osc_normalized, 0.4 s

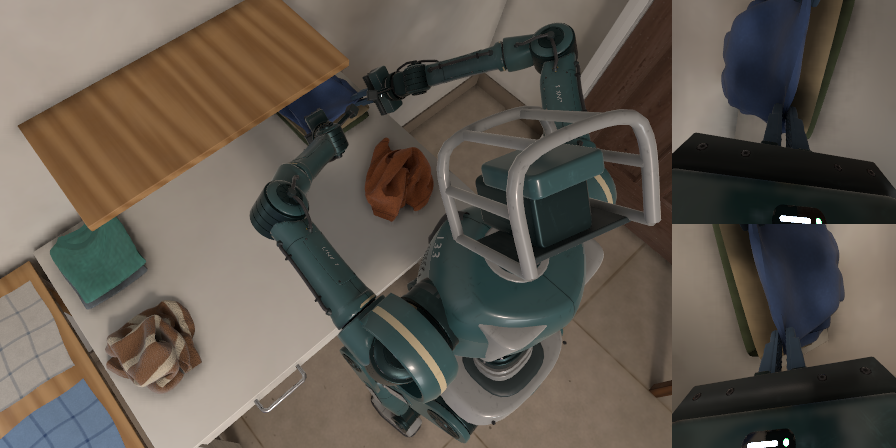R 611 -237 839, 65 28 -71, 74 -3 67, 8. L 612 -95 838, 63 -33 -71, -74 3 -67, 7. Base. Camera 4 403 1891, 32 -30 -90, -67 -74 1

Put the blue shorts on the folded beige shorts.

[-0.051, 0.000, -0.013, 0.000, 0.000, 0.000, 0.93, -0.049, -0.007, -0.014, 0.000, 0.000, 0.000, 0.93, 0.000, 0.000, 0.000]
